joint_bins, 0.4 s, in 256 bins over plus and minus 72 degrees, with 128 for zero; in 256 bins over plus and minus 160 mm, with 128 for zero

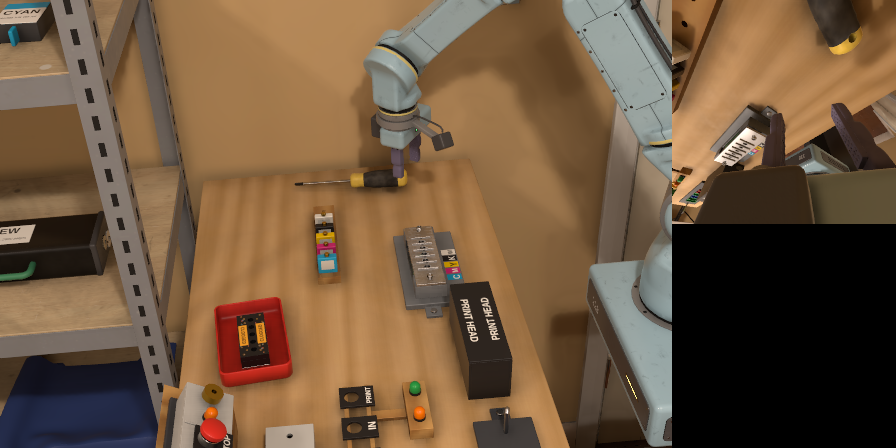R joints 29 28 -3 107 -12 52 -12, 469 -248 954, -1 -1 -100, -57 -82 1, 48. Torso joints 496. Base. Camera 592 1047 1755, -1 -82 -57, -100 5 -7

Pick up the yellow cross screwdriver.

143 138 137 113 120 134 83 169 128 128 128 128
